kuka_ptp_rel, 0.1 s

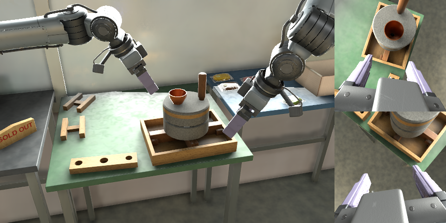R joints -49 72 -79 114 52 -2 11, -101 -298 907, 33 33 -89, 72 -69 1, 94. L joints 10 24 -87 122 -21 -68 28, 96 -104 955, 6 -48 -88, -99 -13 0, 76. Torso joints 597. Base. Camera -728 40 1346, 84 -20 -51, -25 -97 -2

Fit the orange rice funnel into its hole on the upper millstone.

END
